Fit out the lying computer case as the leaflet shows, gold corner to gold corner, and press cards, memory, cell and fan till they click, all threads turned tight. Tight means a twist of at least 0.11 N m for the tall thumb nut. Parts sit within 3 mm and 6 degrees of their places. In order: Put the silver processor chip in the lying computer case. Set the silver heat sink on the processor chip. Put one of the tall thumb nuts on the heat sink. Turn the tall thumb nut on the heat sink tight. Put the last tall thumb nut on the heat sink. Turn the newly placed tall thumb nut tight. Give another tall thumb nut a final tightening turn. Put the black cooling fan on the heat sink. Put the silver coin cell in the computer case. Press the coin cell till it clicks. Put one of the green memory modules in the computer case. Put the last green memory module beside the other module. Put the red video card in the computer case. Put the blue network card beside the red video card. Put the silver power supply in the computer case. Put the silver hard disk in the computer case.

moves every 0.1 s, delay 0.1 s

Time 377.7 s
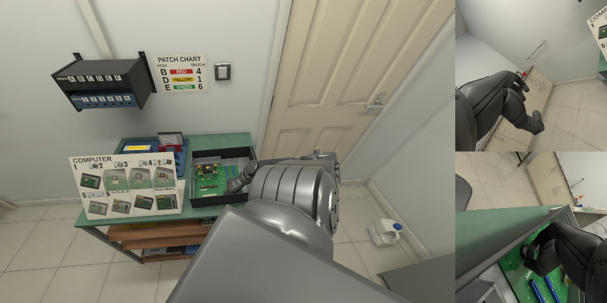C546 R505688361489597521410500456000t514533589i516542590m505538552r492537546l481536542e565593326 L358598224460591514571540442028t513489591i513433592m505464562r492466555l482467550e423596143 E440546

R497476526499515500500r500498503
R496463536497522501500m500500503r500499503l500499503e504472517
R496456541494527503500t500502499m500500502e503469518
R496453543492529506500m500500502e503469516
R496454541492528507500r500500501
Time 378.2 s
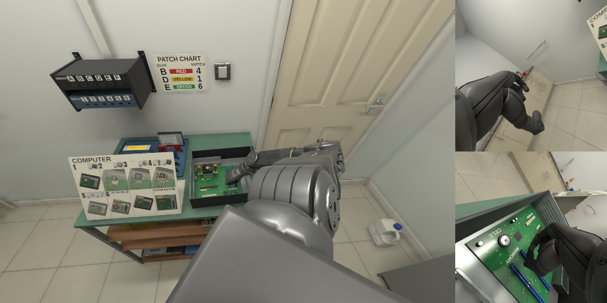C546 R504675373493598518402497482000t514533590i516542591m505537556r492535550l482534546e567583331 L358598224460591514571540442028t513489591i513433592m505464562r492466555l482467550e423596142 E440546

R498457534492524507500t501501499
R499465524493518506500
R500479513
hold
Rt500502499
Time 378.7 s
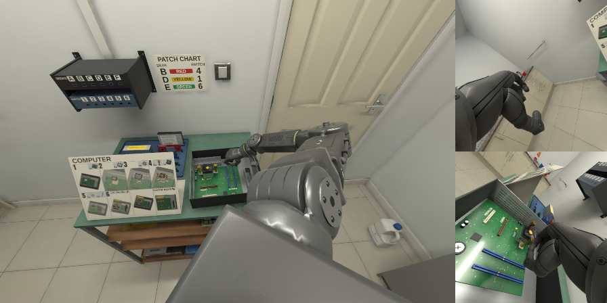C546 R503661385489599510401488512000t515533590i516542591m506537557r492535551l482534546e568575334 L358598224460591514571540442028t513489591i513433592m505464562r492466555l482467550e423596142 E440546

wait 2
Rt500501500i500500501m500500501
Rt500495506i499508509m500497507
Rt499481513i499525515m499503526r500500501l501500501
Rt499467514i502537512m498532544r500500502
Rt498464507i503535503m498552538l500500501
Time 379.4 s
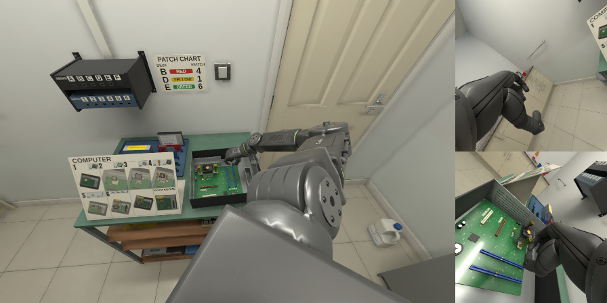C546 R503661385489599510401488512014t514521600i515560604m505536576r492535551l482534546e568576334 L358598224460591513571540442028t513489591i513433592m505464562r492466555l482467550e423596142 E440546

Rt500476501i504520499m500543520r500500502l500500501
Rt500488498i503508499m502525503l500500501
Ri502504499m502511499r500500502l500500501
Rl500500501
Rl500500501 B501499502
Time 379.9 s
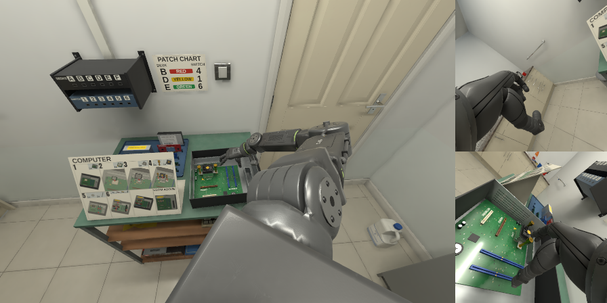C546 R503661385489599510401488512081t513490603i520588605m505588605r492535554l482534548e568576334 L358598224460591513571540442028t513489591i513433592m505464562r492466555l482467550e423596142 E440546

Rr500499501l500500501 B503495510
B508488524
B514480540
Rl501499501 B520473553
B524468563
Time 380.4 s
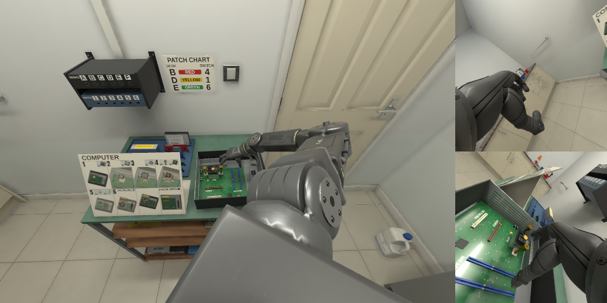C546 R502660386489599511401488512081t513490603i520589604m505590605r492534555l482534549e565576339 L357598225460591514571540442028t513489591i513433592m505464562r492466555l482467550e424596144 E440546

B527465571
B529463575
B529463576
B527465572
B524468566
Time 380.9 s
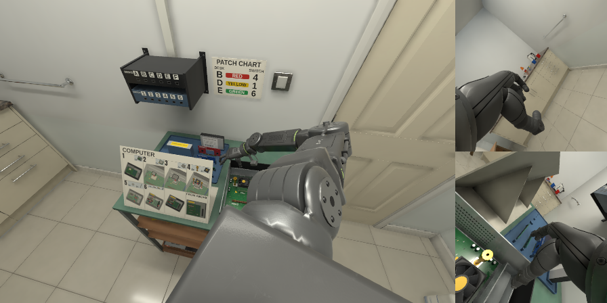C546 R503661385489599510401488512081t513490603i520589604m505590605r492534556l482533550e564576337 L357597224460591513571540442028t513489591i513433592m505464562r492466555l482467550e425596142 E440546

B520472556
B516478544
B510486528
B505494513
hold
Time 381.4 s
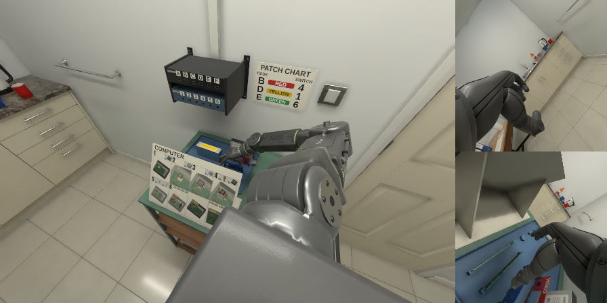C546 R503661384489599510401488512081t513490603i520589604m505590605r492534556l482533550e568575333 L358598223460591513571540442028t513489591i513433592m505464562r492466555l482467550e424595140 E440546

R501497496
hold
hold
hold
hold
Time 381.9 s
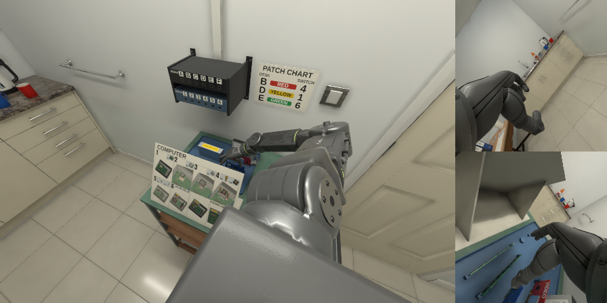C546 R503660385489599511401488512081t513490603i520589604m505590605r492534556l482533550e568576334 L358598224460591514571540442028t513489591i513433592m505464562r492466555l482467550e423596143 E440546

hold
hold
hold
hold
hold
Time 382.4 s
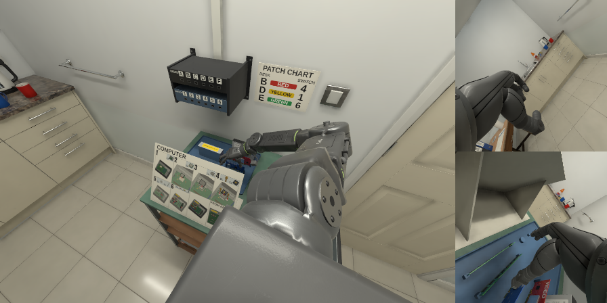C546 R503661385489599511401488512081t513490603i520589604m505590605r492534556l482533550e568576334 L358598224460591514571540442028t513489591i513433592m505464562r492466555l482467550e423596142 E440546

R497502502496504500500t500506501i500498501m500497500
R494505504491508501500t500512501i500492501m500492500
R490508506486513501500t500515501i500488501m500487500
R489510507483517500500t499512500i500488500m500487500
R488511508483520499500t499512500i500490500m500488500
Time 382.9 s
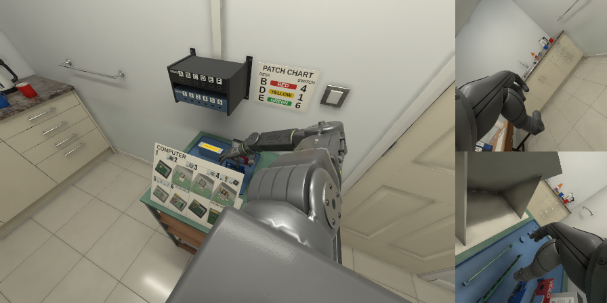C546 R500663386489599500403489523063t513503605i520578606m505579605r492534556l482533550e563577337 L358598224460591513571540442028t513489591i513433592m505464562r492466555l482467550e423596142 E440546

R489511509483522498500t500514500i500489500m500488500
R490511508484523497500t500516500i500489500m500488500
R491511508484524495500t500512500i500489500m500488500
R492510506485524494500t500509500i500488500m500488500
R493509506487525493500t500503500m500495500
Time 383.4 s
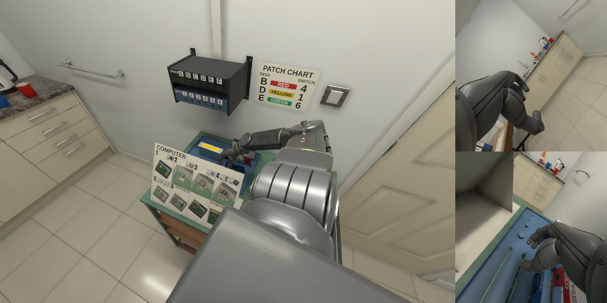C546 R496668389490597478416503555026t512523605i520561606m505560605r492534556l482533550e554579341 L358598224460591513571540442028t513489591i513433592m505464562r492466555l482467550e423596142 E440546

R495509505489525493500t500502500i500494500m500495500
R497508505490526492500t500502499i500497499m500498499
R499508503491526491500t501508498i500495499m500495499r500500498l500500499
R500507502492526490500t500501500i500498500m500499500r499500500l499500500
R501506501494526490500t501506498i500497499m500498499r500500499l500500499
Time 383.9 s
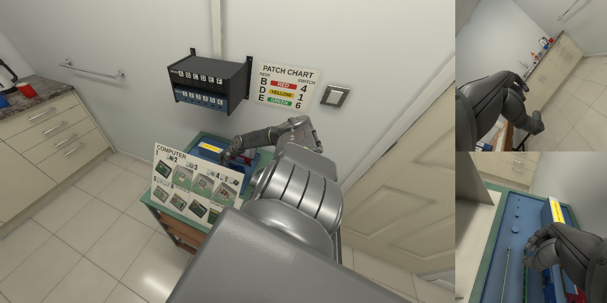C546 R494672391490594466444523580010t513529604i520552605m505553604r492534555l482533549e548578345 L358598224460591513571540442028t513489591i513433592m505464562r492466555l482467550e423596142 E440546

R502505501495527489500t500497501i500501500m500500501r500500501l500500501
R504504500497527489500
R506504499499527489500
R508503498501527489500
R510502497503527490500
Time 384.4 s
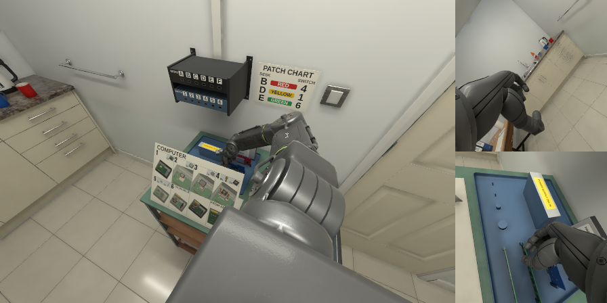C546 R495675391491593464483534592013t513527604i520552605m505552605r492534556l482533550e545577346 L358598224460591513571540442028t513489591i513433592m505464562r492466555l482467550e423596142 E440546

R512501497505528490500
R513500496507527491500
R514500495508526492500
R515500494509524493500
R514500494509521495500
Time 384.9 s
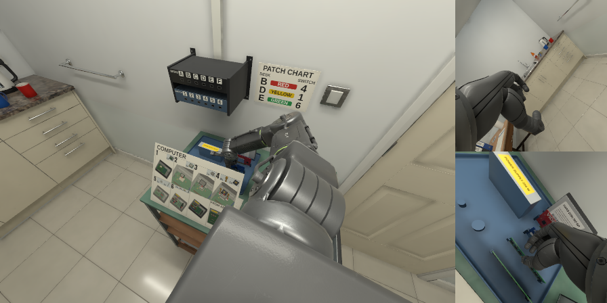C546 R501676390492597476525526593013t513527605i520552605m505552605r492534556l482533550e545577346 L358598224460591513571540442028t513489591i513433592m505464562r492466555l482467550e423596142 E440546

R512501495508516496500
R507500496505509498500
R504500497502504499500
hold
hold
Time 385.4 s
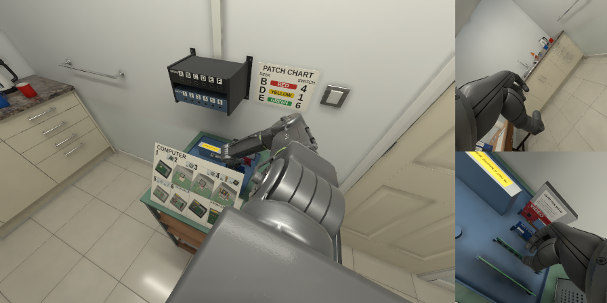C546 R504676389493599485543516589013t513527605i520552605m505552605r492534556l482533550e546578346 L358598224460591513571540442028t513489591i513433592m505464562r492466555l482467550e423596142 E440546

hold
R500507498
R501513497e493508499
R501518497
R501516498
R500513499
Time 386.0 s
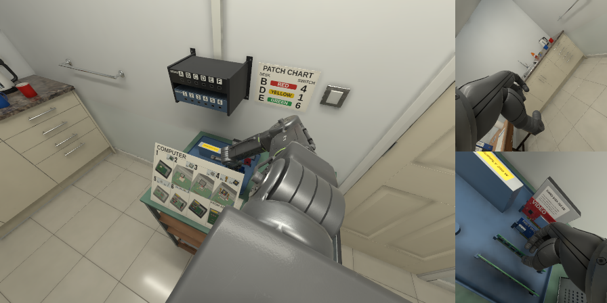C546 R504681389493599485543517589013t513527605i520552605m505552605r492534556l482533550e543581345 L358598224460591514571540442028t513489591i513433592m505464562r492466555l482467550e423596142 E440546

R500509499
hold
hold
hold
Rt500503500i500498500m500497500
Rt500505500i500496500m500495500
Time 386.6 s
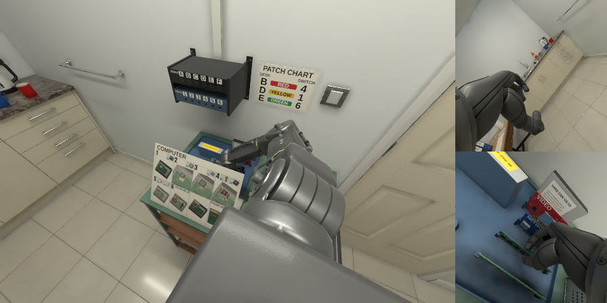C546 R504684389493599485543516589013t513527605i520552605m505552605r492534556l482533550e542583345 L358598224460591514571540442028t513489591i513433592m505464562r492466555l482467550e423596142 E440546

Rt500505500m500494500
Rt500505500i500496500m500494500
Rt500505500i500496500m500494500
Rt500505500i500496500
Rt500500499i500495500m500499499
